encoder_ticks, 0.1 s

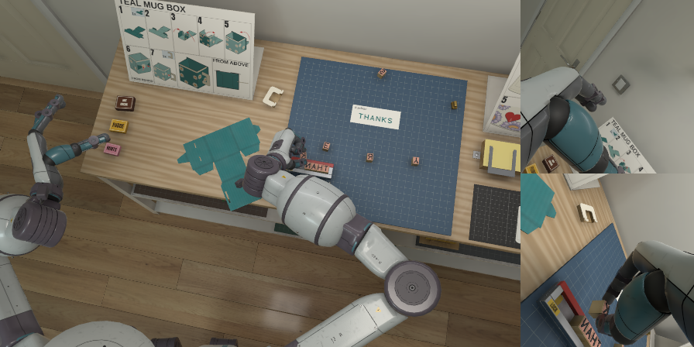R joints -31 118 64 120 47 -85 52, 734 -393 90, -1 -55 -83, 100 -3 1, 6, tips 21 39 152, 24 76 154, 9 55 79. L joints 111 39 -36 133 29 -104 129, 712 115 459, 75 -59 -30, -62 -78 -5, 119, tips 21 13 152, 30 -130 154, 6 -130 154. Torso joints 273. Base. Camera 303 -375 1483, 26 7 -96, 0 -100 -8
1692,3389,2776,3411,2584,1081,2638,6,21,39,152,24,76,154,9,55,79,3315,2486,1633,3566,2374,868,3516,119,21,13,152,30,-130,154,6,-130,154,273,0,0,2048

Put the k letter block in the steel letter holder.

1682,3428,2772,3398,2605,999,2732,0,23,50,149,25,64,151,9,56,79,3315,2486,1633,3566,2374,869,3516,119,21,13,152,30,-130,154,6,-130,154,273,0,0,2048
